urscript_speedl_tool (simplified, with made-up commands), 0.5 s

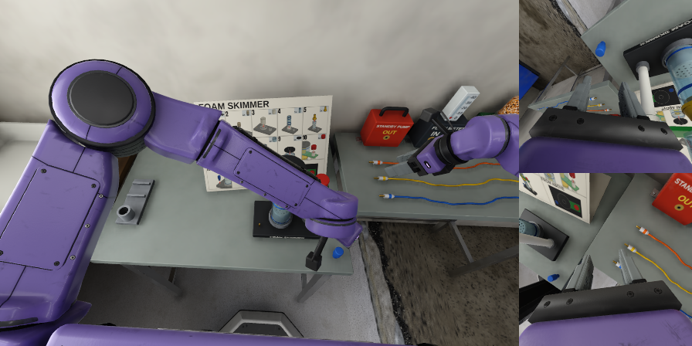R 370 486 384, -29 88 37, 76 -2 65, 48. L 190 531 221, 35 91 23, -69 9 72, 51. Base. Head 3 53. Camera 690, 0 80 60, 100 0 0

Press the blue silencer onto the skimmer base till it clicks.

right: speedl(in_tool([0.000, 0.000, 0.000, 0.00, 0.00, 0.00]), a=5)
right: rq_move(125)
left: speedl(in_tool([0.066, -0.039, 0.104, 0.03, -0.04, 0.38]), a=5)
left: rq_move(118)
set_base([0.000, 0.000, 0.000])
set_head([0.00, 0.00])
